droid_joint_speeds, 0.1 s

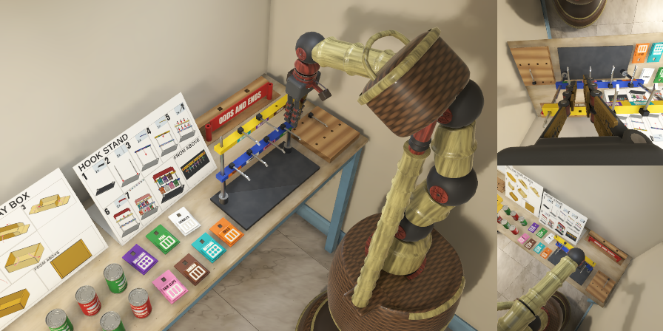R joints -10 -15 21 103 1 65 -3, 466 84 293, 10 3 -99, -23 97 1, 14. Torso joints 59. Base. Camera -422 840 1481, 52 -35 -78, -54 -84 1

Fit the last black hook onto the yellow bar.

[0.41, 0.07, 0.16, 0.11, 0.05, -0.33, -0.43, 0.89, 0.000, 0.000, 0.000, 0.00]
